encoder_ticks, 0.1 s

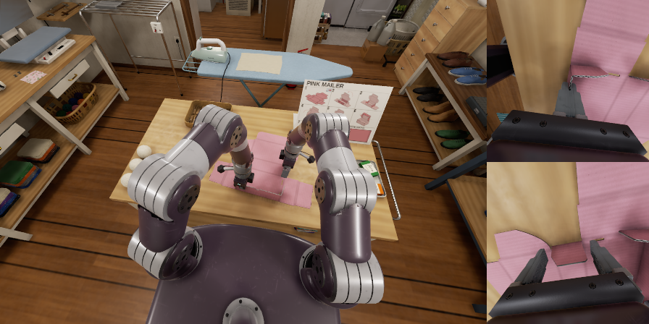R joints -7 61 17 73 1 30 -74, 517 -135 39, -2 0 -100, -99 17 2, 82. L joints -21 30 51 83 1 16 -79, 383 62 57, -1 0 -100, 99 -17 -1, 2. Torso joints 823. Base. Camera 10 9 845, 54 7 -84, 13 -99 0
1973,2740,2246,2873,2056,2390,1204,82,1805,2393,2631,2988,2055,2234,1151,2,823,0,0,2048

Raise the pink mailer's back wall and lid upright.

1985,2721,2256,2897,2055,2387,1193,82,1805,2406,2634,2980,2055,2225,1149,0,822,0,0,2048
